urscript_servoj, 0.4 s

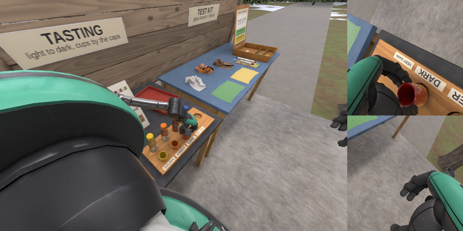R joints 81 49 -68 110 -120 82 -130, 519 -135 312, 0 0 -100, 99 14 0, 50, tips 15 14 124, 24 79 125, 6 79 126, -10 40 66, -21 39 59. L joints 13 77 -39 128 41 -57 30, 368 276 76, -10 20 -97, -92 37 17, 33, tips 15 -21 124, 24 -69 126, 6 -67 126, -11 -43 56, -22 -42 51. Torso joints 346. Base. Head 45 45. Camera 74 57 584, 47 50 -72, 71 -71 -3
servoj([1.4164, 0.8501, -1.1816, 1.9190, -2.1026, 1.4228, -2.2734]) # right
rq_move(121) # right
set_thumb([0.015, 0.014, 0.124]) # right
set_index([0.024, 0.079, 0.125]) # right
set_middle([0.006, 0.079, 0.126]) # right
set_ring([-0.010, 0.040, 0.066]) # right
set_little([-0.021, 0.039, 0.059]) # right
servoj([0.2304, 1.3367, -0.6742, 2.2270, 0.7212, -0.9891, 0.5156]) # left
rq_move(167) # left
set_thumb([0.015, -0.021, 0.124]) # left
set_index([0.024, -0.069, 0.126]) # left
set_middle([0.006, -0.067, 0.126]) # left
set_ring([-0.011, -0.043, 0.056]) # left
set_little([-0.022, -0.042, 0.051]) # left
set_torso([0.346])
set_base([0.000, 0.000, 0.0000])
set_head([0.7831, 0.7851])

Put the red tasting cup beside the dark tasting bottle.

servoj([1.4163, 0.8507, -1.1814, 1.9199, -2.1024, 1.4229, -2.2731]) # right
set_index([0.024, 0.080, 0.125]) # right
set_little([-0.022, 0.040, 0.058]) # right
servoj([0.2350, 1.3095, -0.6808, 2.2003, 0.7121, -0.9898, 0.4994]) # left
rq_move(207) # left
set_thumb([0.017, -0.043, 0.118]) # left
set_index([0.022, -0.055, 0.122]) # left
set_middle([0.006, -0.059, 0.123]) # left
set_ring([-0.011, -0.043, 0.055]) # left
set_little([-0.021, -0.041, 0.051]) # left
set_base([0.000, 0.000, -0.0001])
